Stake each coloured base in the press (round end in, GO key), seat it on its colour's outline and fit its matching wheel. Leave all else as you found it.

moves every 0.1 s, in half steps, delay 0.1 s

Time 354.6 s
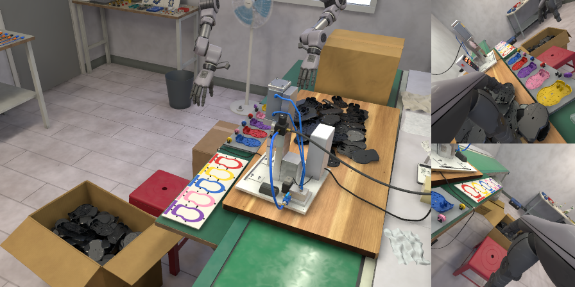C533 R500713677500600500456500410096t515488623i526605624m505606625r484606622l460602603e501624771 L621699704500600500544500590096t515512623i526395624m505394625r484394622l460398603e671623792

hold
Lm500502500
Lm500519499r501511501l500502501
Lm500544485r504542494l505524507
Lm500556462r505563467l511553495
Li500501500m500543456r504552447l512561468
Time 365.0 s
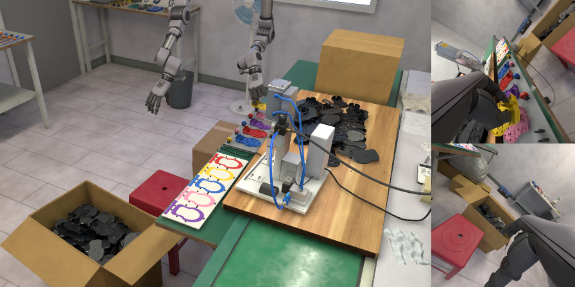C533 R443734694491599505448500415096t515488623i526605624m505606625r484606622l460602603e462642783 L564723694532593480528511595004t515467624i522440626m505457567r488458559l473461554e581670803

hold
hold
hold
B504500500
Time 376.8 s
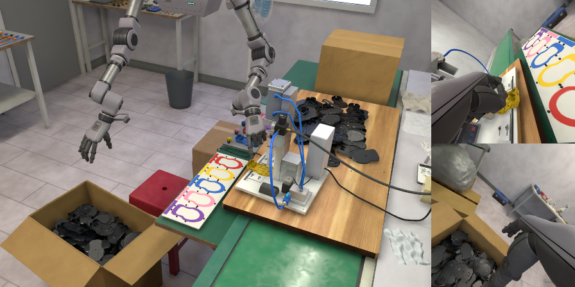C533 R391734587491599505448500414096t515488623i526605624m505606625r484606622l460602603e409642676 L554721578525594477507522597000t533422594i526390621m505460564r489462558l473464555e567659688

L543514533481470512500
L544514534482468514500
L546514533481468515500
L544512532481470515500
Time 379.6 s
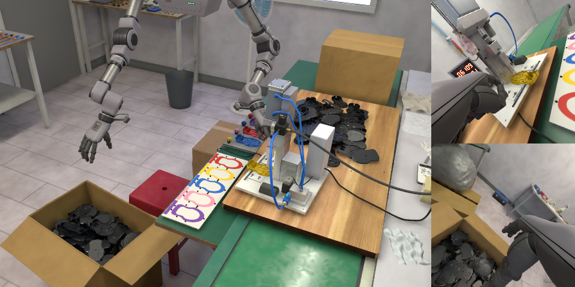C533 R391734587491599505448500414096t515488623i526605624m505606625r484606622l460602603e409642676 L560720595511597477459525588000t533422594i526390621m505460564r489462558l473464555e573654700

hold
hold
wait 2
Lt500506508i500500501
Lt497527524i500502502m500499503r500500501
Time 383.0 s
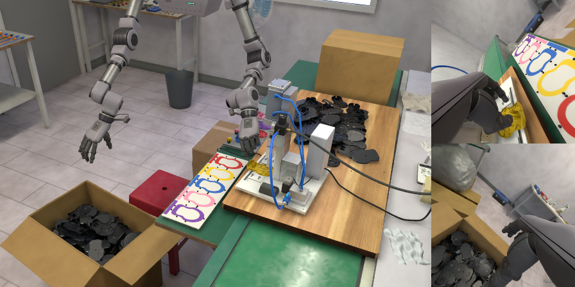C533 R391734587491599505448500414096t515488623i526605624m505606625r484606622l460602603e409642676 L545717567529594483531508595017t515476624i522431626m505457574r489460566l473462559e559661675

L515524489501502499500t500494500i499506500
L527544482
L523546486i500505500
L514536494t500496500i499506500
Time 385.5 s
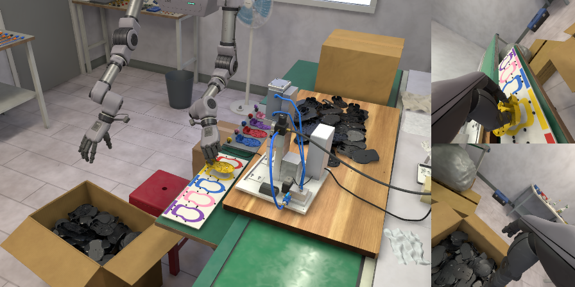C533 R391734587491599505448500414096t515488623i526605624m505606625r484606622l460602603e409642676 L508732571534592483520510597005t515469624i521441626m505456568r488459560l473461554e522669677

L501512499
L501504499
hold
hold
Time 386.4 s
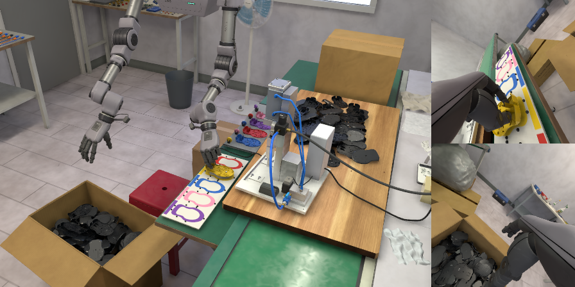C533 R391734587491599505448500414096t515488623i526605624m505606625r484606622l460602603e409642676 L509735571534592483522510597005t515469624i521441626m505456568r488459560l473461554e522669676

L500514500500506497500
L500514500
L500510500
L500506500
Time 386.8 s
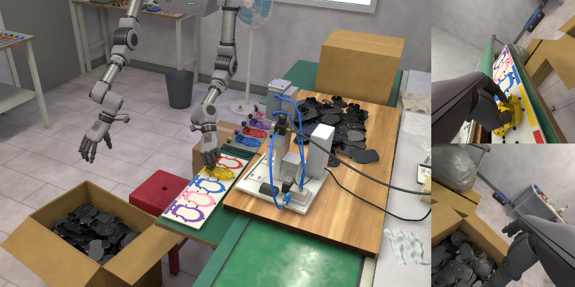C533 R391734587491599505448500414096t515488623i526605624m505606625r484606622l460602603e409642676 L508737571535592482524510596005t515469624i521441626m505456568r488459560l473461554e522669676

hold
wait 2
Lt501498499i500502499
Lt500499500i500501500
Lt500501500i500499500
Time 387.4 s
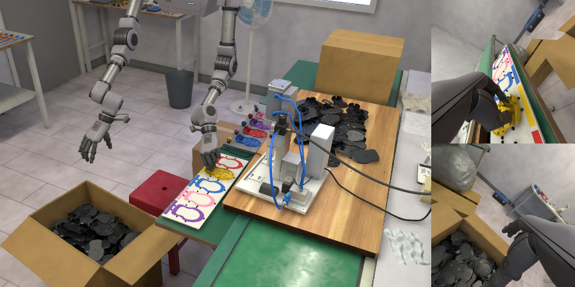C533 R391734587491599505448500414096t515488623i526605624m505606625r484606622l460602603e409642676 L509738571535592482524510596005t515469624i521441626m505456568r488459560l473461554e522669676

Li500499500
Lt500501500i500499500
Lt500502500i500498500
Lt500505500i500495500
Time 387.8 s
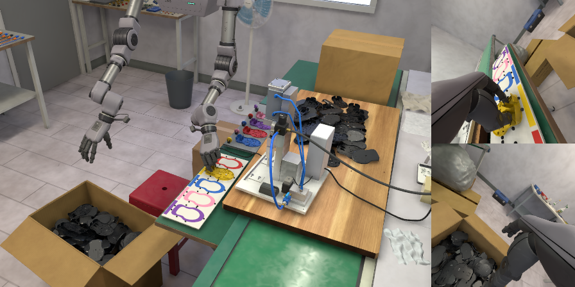C533 R391734587491599505448500414096t515488623i526605624m505606625r484606622l460602603e409642676 L509738571535592482524510596007t515470624i522439626m505456568r488459560l473461554e522669676

Lt500508500i501491500m500500503r500501503l500501503
Lt501506500m500500505r500501504l500501504
Lt500503500m500500505r500501505l500501504
Lm500500504
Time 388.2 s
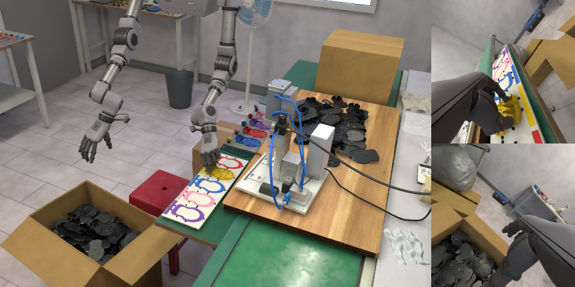C533 R391734587491599505448500414096t515488623i526605624m505606625r484606622l460602603e409642676 L509738571535592482524510596018t515477624i522431626m505457572r489460564l473462558e522669676

Lr500500502
L500496500l500500501
L500492500
L500476503
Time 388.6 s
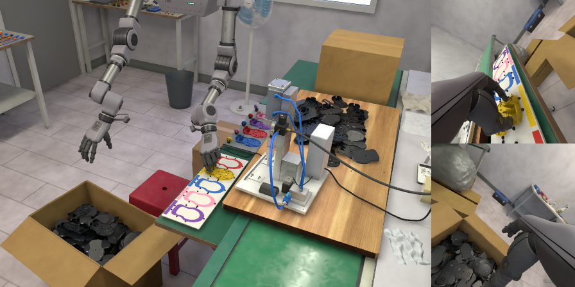C533 R391734587491599505448500414096t515488623i526605624m505606625r484606622l460602603e409642676 L509737571535592482524510596019t515477624i522430626m505457574r489460566l473463559e522669676

L503456505
L511448521
L525458544
L536474567501500501500
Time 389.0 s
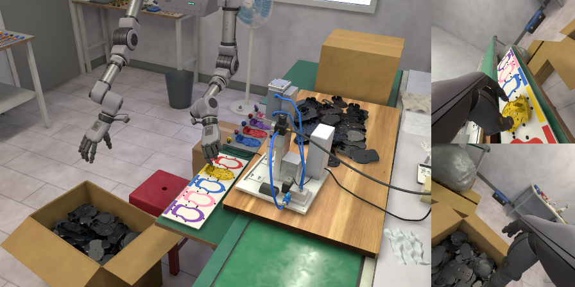C533 R391734587491599505448500414096t515488623i526605624m505606625r484606622l460602603e409642676 L511728576534592482525510596019t515477624i522430626m505457574r489460566l473463559e525670684

L547488585501498501500
L550496591
L550498594501498501500
L550498596
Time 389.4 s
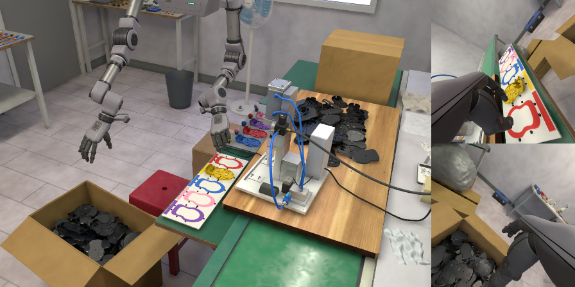C533 R391734587491599505448500414096t515488623i526605624m505606625r484606622l460602603e409642676 L521726595533593483523510597019t515477624i522430626m505457574r489460566l473463559e537668702

L550498596501498501500
L550498594
L552498592
L550498594501498501500
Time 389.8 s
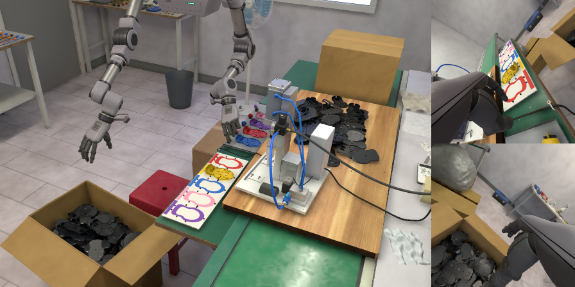C533 R391734587491599505448500414096t515488623i526605624m505606625r484606622l460602603e409642676 L532725616533593483523509597019t515477624i522430626m505457574r489460566l473463559e549661720

L550498594
L552498595501500501500
L550498594501500501500
L549498589501498501500
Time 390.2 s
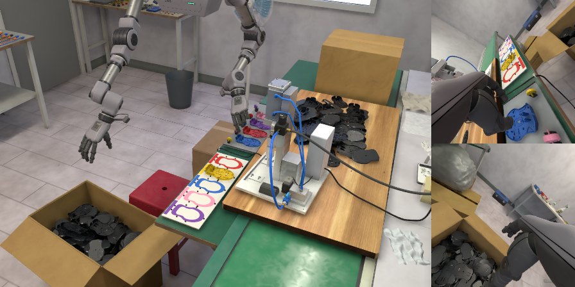C533 R391734587491599505448500414096t515488623i526605624m505606625r484606622l460602603e409642676 L543725636532593484522509597019t515477624i522430626m505457574r489460566l473463559e562647734

L547500588501498501500
L539502573
L524508545501500501500
L511512523
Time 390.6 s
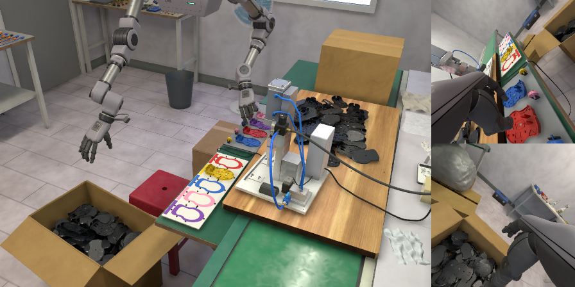C533 R391734587491599505448500414096t515488623i526605624m505606625r484606622l460602603e409642676 L551725651532594485521508597019t515477624i522430626m505457574r489460566l473463559e571635741

L505512507
L501510501
hold
L499504499
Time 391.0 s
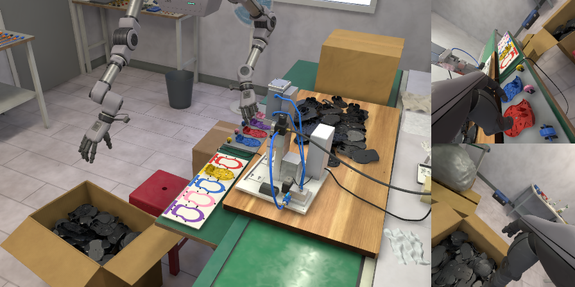C533 R391734587491599505448500414096t515488623i526605624m505606625r484606622l460602603e409642676 L551727652531594486521508597019t515477624i522430626m505457574r489460566l473463559e571635740

hold
hold
hold
L503526500t500497500i499504500
L503552500500498500500t500496500i499506500
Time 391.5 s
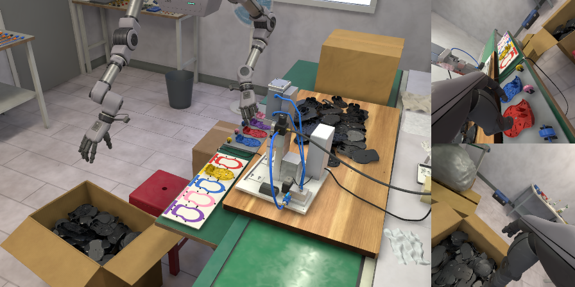C533 R391734587491599505448500414096t515488623i526605624m505606625r484606622l460602603e409642676 L551728652531594486521508597019t515477624i522430626m505457574r489460566l473463559e571637739

L501552499t500496500
L500540500t500496501i499506500
L500522500501500501500i499506500
Lt500496500i499506500
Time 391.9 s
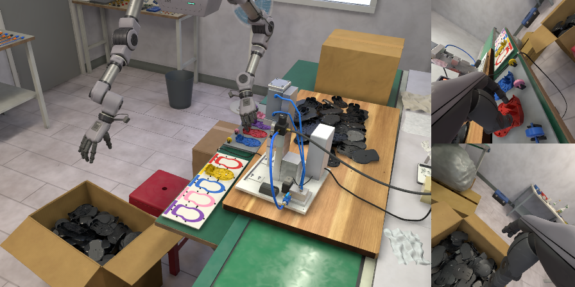C533 R391734587491599505448500414096t515488623i526605624m505606625r484606622l460602603e409642676 L551738652532594486520508598010t515472625i522438626m505457574r489460566l473463559e568641736

L500500500t500494500i499506500
Lt501494500i500506500
Lt501498499i500503499
Lt501494498i499508497m500500499r500500499l500500499
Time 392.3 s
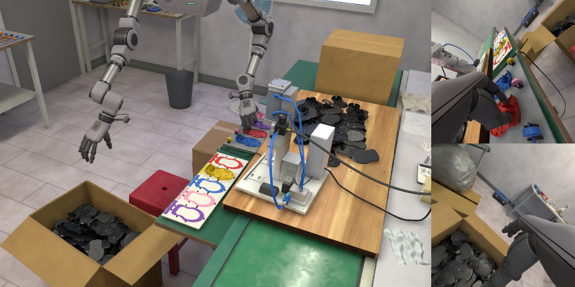C533 R391734587491599505448500414096t515488623i526605624m505606625r484606622l460602603e409642676 L551738652531594486520508598005t515469625i521442627m505457574r489460566l473463559e568641736

Lt501490496i499511495m500500497r500500497l500500497
Lt501491497i499508496
L500496500t501494499i500505498m500500497r500500497
L499490501m500500497r500500497l500500498
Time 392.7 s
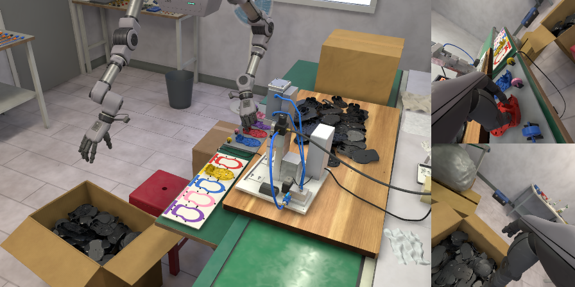C533 R391734587491599505448500414096t515488623i526605624m505606625r484606622l460602603e409642676 L551738652531594486520508598004t514469624i521443625m505457571r489460563l473463557e569641736

L492474503t502495499m500500497
L483458507m500500497r500499498l500499498
L471448506
L460446496
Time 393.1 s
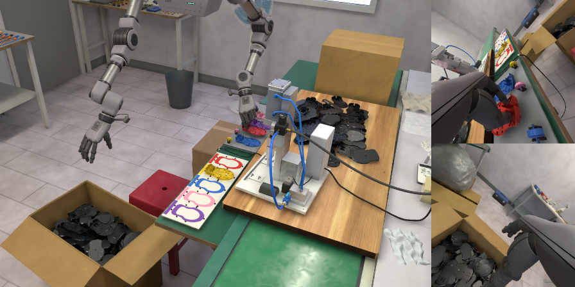C533 R391734587491599505448500414096t515488623i526605624m505606625r484606622l460602603e409642676 L549731653531594487520507598005t514469624i521443626m505457568r489460560l473462555e566638741

L454460467499502499500
L453478439496504499500
L454490416496504499500
L454494408499504499500
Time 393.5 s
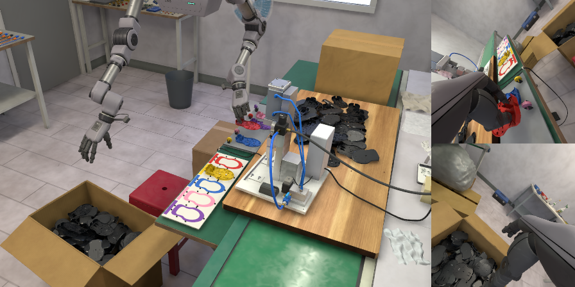C533 R391734587491599505448500414096t515488623i526605624m505606625r484606622l460602603e409642676 L540724644531594484522509597005t515469624i521443626m505457567r488459560l473462554e556646740

L452496403499506499500t501494499
L454496408499506499500t501493498i499507497m500499499r500499499l500499499
L455496406497504497500t501492498i499508497m500499498r500499498
L460496407497504497500t501491498i499509497l500499498
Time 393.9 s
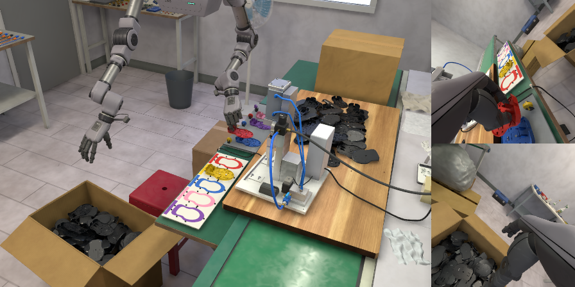C533 R391734587491599505448500414096t515488623i526605624m505606625r484606622l460602603e409642676 L530723624531593482525510596005t514469624i521443625m505456567r488459559l473461554e546659726

L471498407499504499500t502491498m500500497r500499498l500499498
L488498406t502490497i499510496r500499498
L508498408t502489497i499511496m500499498
L521498408i499512496l500500499
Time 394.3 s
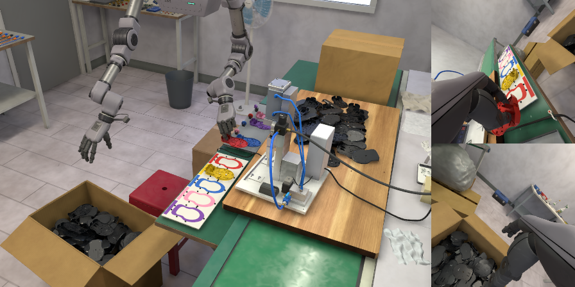C533 R391734587491599505448500414096t515488623i526605624m505606625r484606622l460602603e409642676 L525723604532593481528510596004t514469624i521443625m505456564r488457557l472460552e543666708

L528498406t503489497i499511496
L528498409
L529500413
L534502420
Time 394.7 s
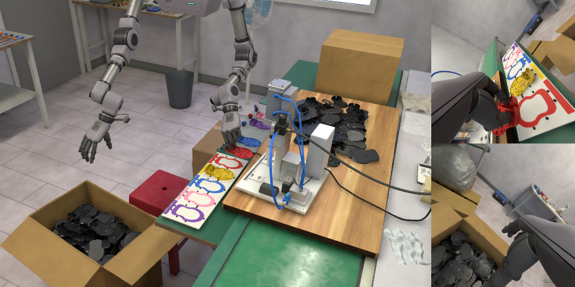C533 R391734587491599505448500414096t515488623i526605624m505606625r484606622l460602603e409642676 L531723584532593481528510596005t514469624i521443626m505455563r488457556l472460551e548667690

L542504433
L550508448
L550508462
L545508471t502490497i499509496r500500499
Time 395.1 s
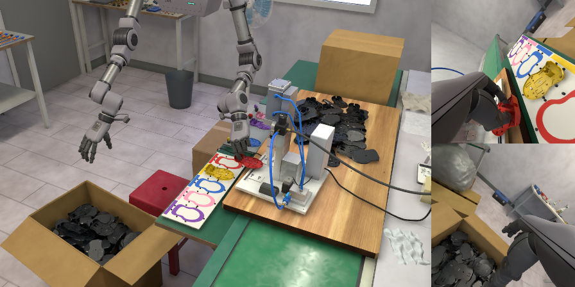C533 R391734587491599505448500414096t515488623i526605624m505606625r484606622l460602603e409642676 L540724570532593481527510596005t514469624i521443626m505455563r488457556l472460551e552665678

L532506480t502494499i499506498
L515504492t502495499i499505498m500501502r500501501l500500501
L504502498r500501503l500501502
Lm500501503
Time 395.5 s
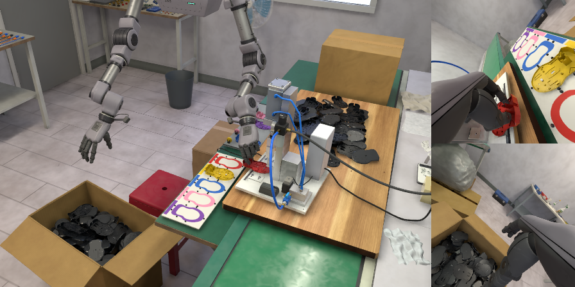C533 R391734587491599505448500414096t515488623i526605624m505606625r484606622l460602603e409642676 L546726567532593481528510596005t514469624i521443626m505455564r488458556l472460551e554663676

Ll500501502
hold
L500500500
L505500497499502499500
L510500492499504499500
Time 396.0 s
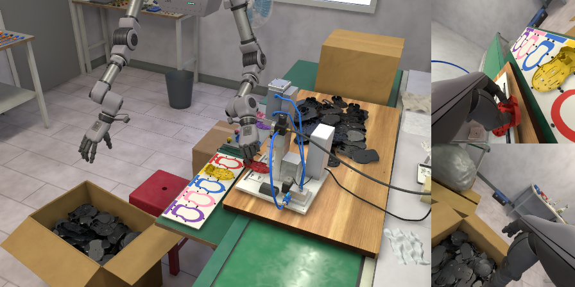C533 R391734587491599505448500414096t515488623i526605624m505606625r484606622l460602603e409642676 L546726567532593481528511596005t515469624i521443626m505456566r488458559l473461554e554663676

L515502489500504497500
L516504488
L514504488500502500500
L510504492
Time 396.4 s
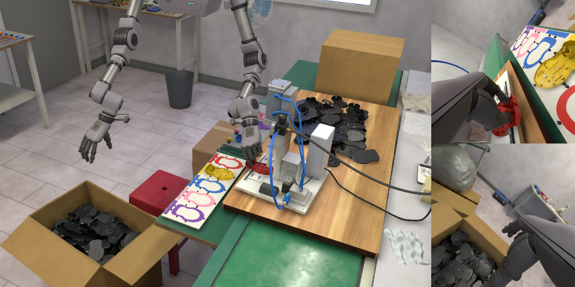C533 R391734587491599505448500414096t515488623i526605624m505606625r484606622l460602603e409642676 L549726564532592480530511595005t515469624i521443626m505456566r488458559l473461554e556662673

hold
hold
hold
Lt501496499i500504499r500500501
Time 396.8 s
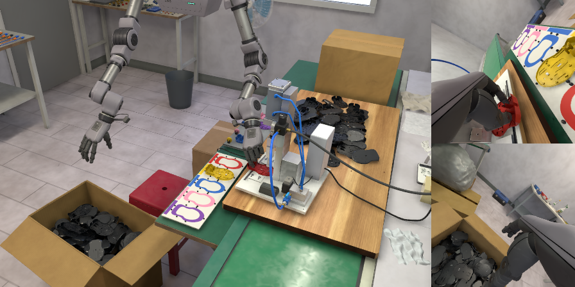C533 R391734587491599505448500414096t515488623i526605624m505606625r484606622l460602603e409642676 L550727564532592479530511595005t515469624i521443626m505456566r488458559l473461554e556662673

Lt500499500i500501500r500500501
Lt500501500i500499500r500500499
Lr500500499
Lt500501500i500499500
